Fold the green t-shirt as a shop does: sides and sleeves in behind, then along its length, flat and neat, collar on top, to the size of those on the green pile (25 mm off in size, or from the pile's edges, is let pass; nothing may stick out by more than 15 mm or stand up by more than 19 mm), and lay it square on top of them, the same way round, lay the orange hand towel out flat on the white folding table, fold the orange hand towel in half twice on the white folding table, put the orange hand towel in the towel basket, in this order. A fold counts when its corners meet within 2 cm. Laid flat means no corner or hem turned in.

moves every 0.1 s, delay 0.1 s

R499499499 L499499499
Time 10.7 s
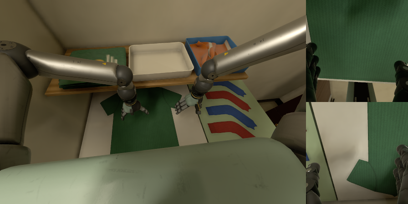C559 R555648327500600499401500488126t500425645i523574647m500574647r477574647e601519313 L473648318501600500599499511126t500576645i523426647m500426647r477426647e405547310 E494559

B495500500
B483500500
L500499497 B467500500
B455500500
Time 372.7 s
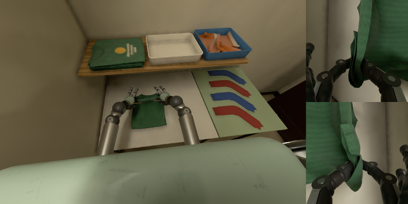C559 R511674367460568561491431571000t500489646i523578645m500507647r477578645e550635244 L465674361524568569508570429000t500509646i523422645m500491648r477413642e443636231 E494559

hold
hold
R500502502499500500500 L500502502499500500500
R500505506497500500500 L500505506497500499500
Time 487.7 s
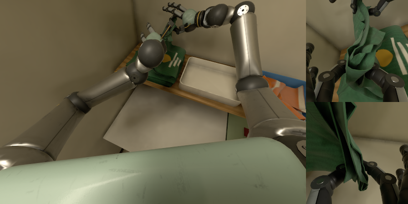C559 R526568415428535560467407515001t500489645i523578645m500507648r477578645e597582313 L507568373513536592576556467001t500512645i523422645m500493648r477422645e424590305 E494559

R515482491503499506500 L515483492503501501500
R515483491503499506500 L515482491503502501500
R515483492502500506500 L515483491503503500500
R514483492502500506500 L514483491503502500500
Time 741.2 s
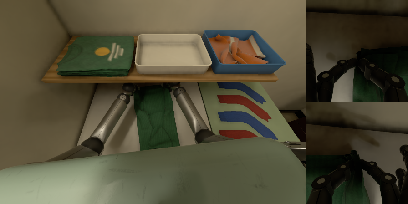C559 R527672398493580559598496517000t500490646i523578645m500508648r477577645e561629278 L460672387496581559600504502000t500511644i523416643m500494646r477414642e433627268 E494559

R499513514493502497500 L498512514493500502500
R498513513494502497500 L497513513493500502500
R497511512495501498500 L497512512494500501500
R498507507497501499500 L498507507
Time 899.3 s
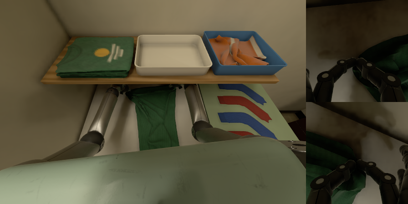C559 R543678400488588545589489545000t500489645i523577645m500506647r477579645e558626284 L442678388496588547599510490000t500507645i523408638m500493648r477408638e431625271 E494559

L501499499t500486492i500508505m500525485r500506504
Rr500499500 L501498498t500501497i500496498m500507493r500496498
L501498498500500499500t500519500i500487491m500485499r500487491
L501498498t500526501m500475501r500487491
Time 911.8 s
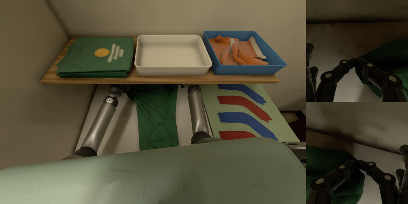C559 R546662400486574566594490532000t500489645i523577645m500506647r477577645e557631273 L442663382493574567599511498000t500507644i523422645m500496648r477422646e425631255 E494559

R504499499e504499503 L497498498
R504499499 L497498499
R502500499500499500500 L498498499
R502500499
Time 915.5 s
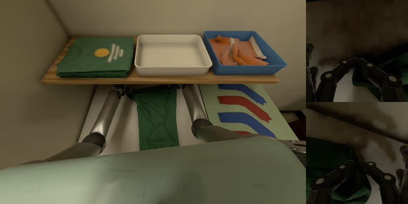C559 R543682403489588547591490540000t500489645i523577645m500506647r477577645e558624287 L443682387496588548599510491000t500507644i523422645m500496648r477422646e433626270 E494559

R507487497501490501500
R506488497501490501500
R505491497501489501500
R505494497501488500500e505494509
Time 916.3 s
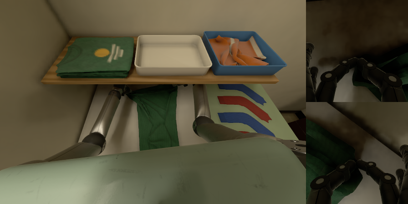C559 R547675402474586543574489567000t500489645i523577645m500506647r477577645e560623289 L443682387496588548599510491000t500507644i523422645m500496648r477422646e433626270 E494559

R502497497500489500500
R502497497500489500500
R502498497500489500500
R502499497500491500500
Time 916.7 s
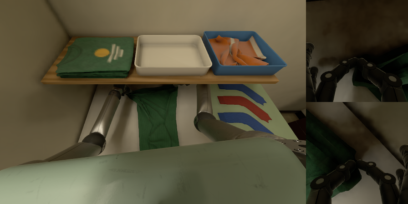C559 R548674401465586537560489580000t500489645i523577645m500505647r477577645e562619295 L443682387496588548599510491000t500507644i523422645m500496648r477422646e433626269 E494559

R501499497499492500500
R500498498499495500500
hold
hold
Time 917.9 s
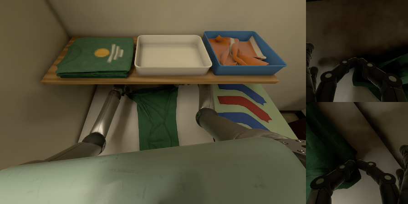C559 R548674400462586533552490585000t500489645i523577645m500505647r477577645e563617297 L443682387496588548599510491000t500507644i523422645m500496648r477422646e433626269 E494559

hold
R500501499501499500500
R500504499
R500506499500499500500
R500506500500498500500
R500506500
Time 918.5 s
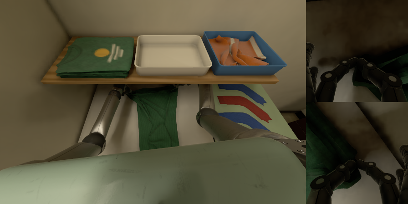C559 R548676400462586533551490586000t500489645i523577645m500505647r477577645e564617297 L443682387496588548599510491000t500507644i523422645m500496648r477422646e433626269 E494559

R500506500501498500500
R499506500
R499506500500499499500
R498506500500498499500
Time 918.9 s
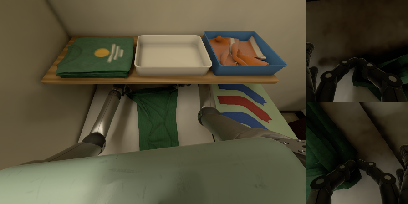C559 R548680401461586533548489587000t500489645i523577645m500505647r477577645e566615299 L443682387496588548599510491000t500507644i523422645m500496648r477422646e433626269 E494559

R498505501500498499500
R498505501
R498504500499499499500
R498501499
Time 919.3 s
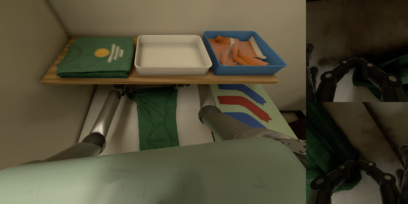C559 R548682401461587531546489588000t500489645i523577645m500505647r477577645e566614300 L443682387496588548599510491000t500507644i523422645m500496648r477422646e433626269 E494559

R499499499
hold
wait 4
R500498500
Rt500512494i500505498m500481489r500505498
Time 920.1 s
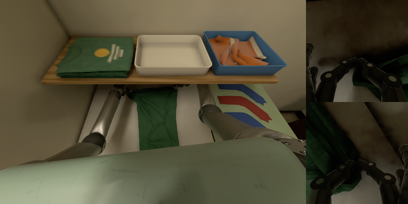C559 R547683402461587530545489588000t500489645i523577645m500505647r477577645e566614301 L443682387496588548599510491000t500507644i523422645m500496648r477422646e433626269 E494559

R500499501500500501500t500501498i500514492m500497496r500515492
R500499500t500491500i500519489m500512499r500523486
R501498500t500489500i500517488m500515500r500517489
R500498500499500500500t500488501i500513490m500516501r500512490
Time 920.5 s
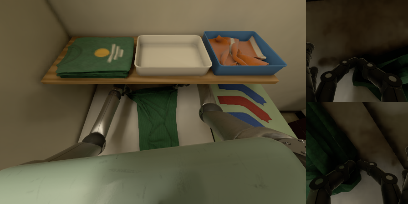C559 R548683402461587530545490589005t500486644i523590639m500509646r477594636e567613302 L443682387496588548599510491000t500507644i523422645m500496648r477422646e433626269 E494559

R501498502t500493500i500512490m500508500
R501498503t500497500i500511492m500502500
Ri500511491
Rt500501500i500513490r500500501
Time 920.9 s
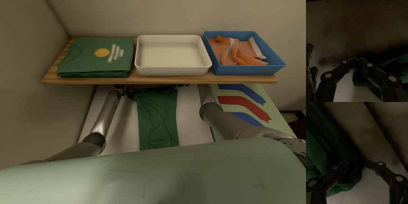C559 R548683403461587530545490589025t500478645i523591638m500520646r477602629e567612303 L443682388496588548599510491000t500507644i523422645m500496648r477422646e433626270 E494559

Ri500515488
Ri500516487r500500501
Ri500517486
Ri500518485
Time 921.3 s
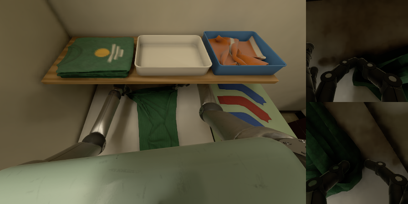C559 R548683403461587530545490589024t500478645i523591637m500520646r477602630e567612303 L443682388496588548599510491000t500507644i523422645m500496648r477422646e433626270 E494559

R502496503t500498500i500519483m500502500r500501499
R502492502499504501500t500494500i500520482m500505500
R502488502499509501500i500523478m500506500
R501486501500511500500i500523476
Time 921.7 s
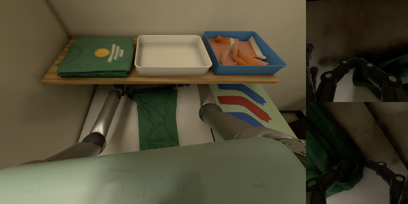C559 R548682402461587530548491587029t500476645i523594636m500523646r477601630e567613302 L443682388496588548599510491000t500507644i523422645m500496648r477422646e433626270 E494559

R501486500500511500500i500523475
R501488500499512501500i500518479
R502490500499513501500i500513484
R501493498499513500500
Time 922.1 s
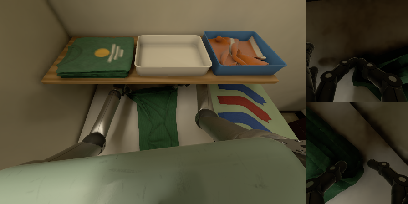C559 R549678402467587536565493576035t500473645i523613618m500526646r477601630e562619295 L443682387496588548599510491000t500507644i523422645m500496648r477422646e433626270 E494559

R500494495499513500500i500497504
R501494495499513501500i500493508
R502494495499513501500i500492509
R502495496499513500500i500493507
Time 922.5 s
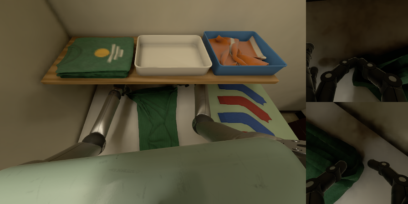C559 R549676400473587540577495564036t500473645i523608623m500526646r477601630e559622291 L443682387496588548599510491000t500507644i523422645m500496648r477422646e433626270 E494559

R502497496499513500500
R502497497499512501500
R502498497499511501500
R502498497499510500500
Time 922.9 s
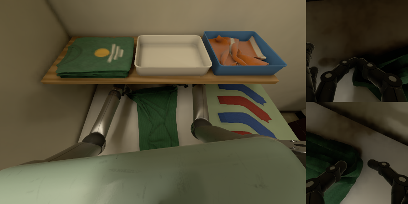C559 R550675399480588543588497548036t500473645i523603629m500526646r477601630e557624286 L443682387496588548599510491000t500507644i523422645m500496648r477422646e433626270 E494559

R502498497499509500500
hold
R500499499500502500500
hold
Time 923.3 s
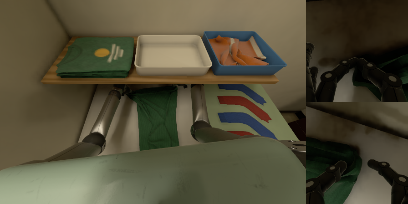C559 R551675399484589544592497539036t500473645i523603629m500526646r477601630e557626284 L443682387496588548599510491000t500507644i523422645m500496648r477422646e433626270 E494559

hold
R499501498
R499504498500501501500
R499507497
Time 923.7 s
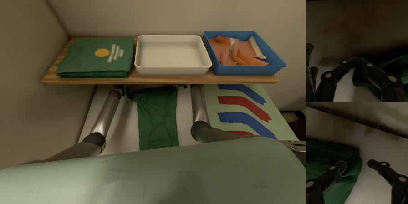C559 R551675399484589544592497538036t500473645i523603629m500526646r477601630e557626284 L443682387496588548599510491000t500507644i523422645m500496648r477422646e433626270 E494559

R499508497500502501500
R499509498500502501500
R500509499500501501500
R500508499
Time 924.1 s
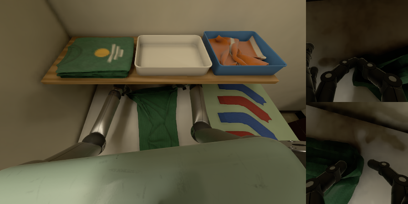C559 R551679398484588544593499536036t500473645i523603629m500526646r477601630e557626283 L443682387496588548599510491000t500507644i523422645m500496648r477422646e433626270 E494559

R500508499
R500507498
R500506498
R500503499
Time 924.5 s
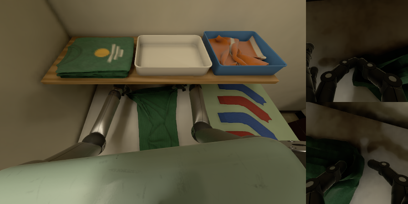C559 R551683398484588544593499536036t500473645i523603629m500526646r477601630e558626283 L443682387496588548599510491000t500507644i523422645m500496648r477422646e433626270 E494559

hold
hold
hold
R500499499500500502500
R500500499499501503500
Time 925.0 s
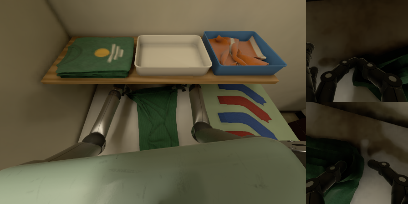C559 R551684398483588544593501536036t500473645i523603629m500526646r477601630e558626283 L443682387496588548599510491000t500507644i523422645m500496648r477422646e433626270 E494559

R499500499499501504500
R499500499499500503500
R499500499499500502500
R500499499
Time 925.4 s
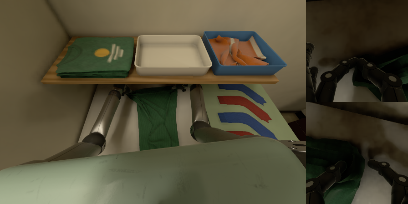C559 R551684398479588543593505535036t500473645i523603629m500526646r477601630e557626284 L443682387496588548599510491000t500507644i523422645m500496648r477422646e433626270 E494559

hold
hold
R500499499501500499500t500502500m500498500
R500499499501500498500t500505500m500495500
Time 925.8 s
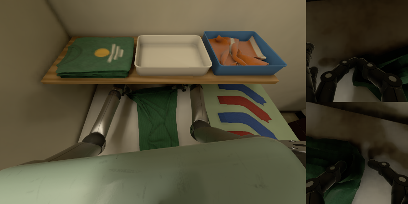C559 R551684398479588542594505535036t500473645i523603629m500526646r477601630e556625285 L443682387496588548599510491000t500507644i523422645m500496648r477422646e433626270 E494559

R499499498501500498500
R499498499501500498500t500505500m500495500
R499499499501500498500t500505500m500495500
R500499499501500497500t500505500m500495500
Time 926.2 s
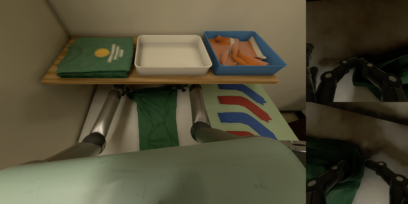C559 R550684398482588544594502535024t500478645i523603629m500520646r477601630e557626283 L443682387496588548599510491000t500507644i523422645m500496648r477422646e433626270 E494559

R499499498t500505500m500495500e507500500
R499498498501500498500t500505500m500495500e506500501
R500499499501500498500t500505500m500495500
R500499499501500498500t500505500m500495500
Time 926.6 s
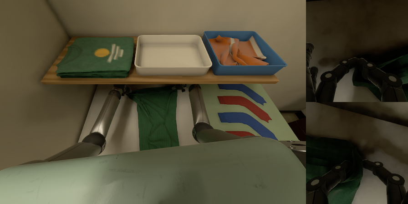C559 R550684398485588545594498535013t500484645i523603629m500515647r477601630e559627282 L443682387496588548599510491000t500507644i523422645m500496648r477422646e433626270 E494559

R499499499501500498500t500505500m500495500
R499499499501500498500t500505500m500495500
R499498499501500498500t500505500m500495500
R499498499501500498500t500505500m500495500
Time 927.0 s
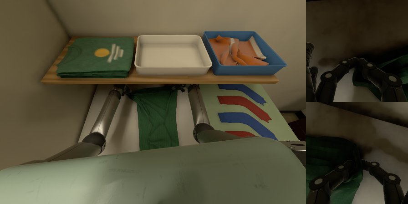C559 R550684398488588546593495535003t500489645i523603629m500509647r477601630e560627281 L443682387496588548599510491000t500507644i523422645m500496648r477422646e433626270 E494559

Rt500505500m500495500
R500499498500500499500t500505500m500494500
Rt500506499m500493499
Rt500503499m500495498
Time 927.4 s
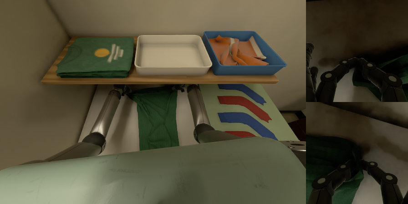C559 R550684398489588546593493535000t500490646i523603629m500508649r477601630e561627281 L443682387496588548599510491000t500507644i523422645m500496648r477422646e433626270 E494559

Rt500516492i500497503m500476487r500499500
Rt500528484i500494505m500461473r500497503
Rt500535476m500451459r500494505
Ri500494505r500494505
Ri500494505m500452460r500493505
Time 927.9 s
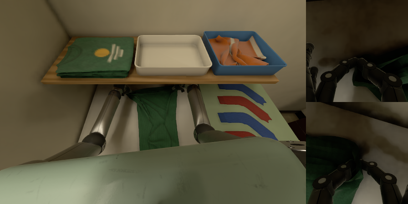C559 R550684397489588546593493535000t500491646i523598633m500507648r477597634e561627281 L443682387496588548599510491000t500507644i523422645m500496648r477422646e433626270 E494559

Ri500494505r500494504
Ri500493505r500496503
R500496500501500500500i500494504r500495503 L499496498501500500500
R501492500i500497502r500495503 L499492497
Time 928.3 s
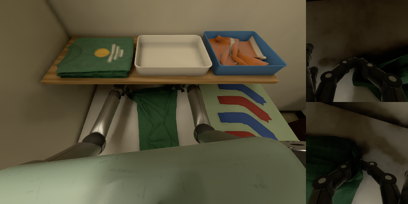C559 R550684398489588546593493535000t500491646i523591639m500507648r477591639e561627281 L443682387496588548599510491000t500507644i523422645m500496648r477422646e433626269 E494559

R501490500502500499500i500496502r500497502 L499490496501500500500
R501489500i500496502r500497502 L499490496502500500500
R501489500502499499500 L498490496
R500488500502499499500i500496502r500499500 L498489496502500500500
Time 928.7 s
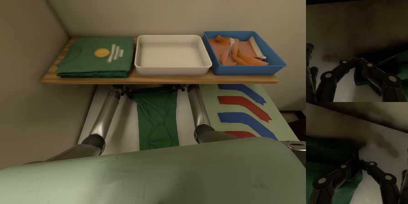C559 R551680398490587548593491535000t500491646i523586642m500507648r477586642e561628280 L443678386495587550599510491000t500507644i523422645m500496648r477422646e432627267 E494559

R500488499502500499500i500496502 L498489496502500500500
R501487499503500500500i500496502 L498489495503499500500e494502494
R501486498504500501500i500496502r500497501 L498487494504499500500e493503493
R500486498504501502500r500496502 L498488494504499499500e495503491
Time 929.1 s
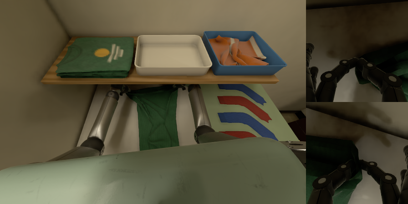C559 R551675398490585552593489535000t500491646i523582644m500507648r477585642e561629278 L442674384495585553599511492000t500507644i523422645m500496648r477422646e430629263 E494559

R500487498504501502500i500497501r500495502 L498488494504498499500e496503492
R500487498504500501500r500495502 L498488495505498500500
R500488497504500501500 L499490495505499500500
R500489497505500502500i500499500 L499490495505500500500
